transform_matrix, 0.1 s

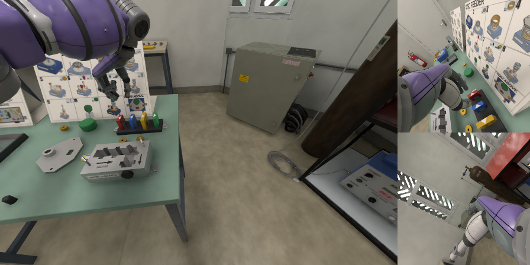R 454 -299 496, 96 27 5, 28 -95 -11, 96, tips 15 -12 123, 21 106 124, 4 106 125, -13 107 122. L 645 199 147, -2 -2 -100, -2 -100 2, 21, tips 15 -29 125, 23 -65 125, 6 -65 125, -10 -40 66. Base. Head -7 43. Camera 194 -11 368, 72 -9 -69, -12 -99 0
right matrix: -0.014 0.277 0.961 0.454 -0.119 -0.954 0.274 -0.299 0.993 -0.111 0.046 0.496; gripper: 0.096; thumb: 0.015 -0.012 0.123; index: 0.021 0.106 0.124; middle: 0.004 0.106 0.125; ring: -0.013 0.107 0.122
left matrix: 1.000 -0.023 -0.020 0.645 -0.023 -0.999 -0.023 0.199 -0.019 0.023 -1.000 0.147; gripper: 0.021; thumb: 0.015 -0.029 0.125; index: 0.023 -0.065 0.125; middle: 0.006 -0.065 0.125; ring: -0.010 -0.040 0.066
base: 0.000 0.000 0.000
head: -0.125 0.755

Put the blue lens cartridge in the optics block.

right matrix: -0.014 0.278 0.960 0.454 -0.119 -0.954 0.275 -0.298 0.993 -0.110 0.047 0.496
left matrix: 1.000 -0.010 0.000 0.648 -0.010 -1.000 -0.005 0.199 0.000 0.005 -1.000 0.118; index: 0.023 -0.064 0.125; ring: -0.010 -0.040 0.067
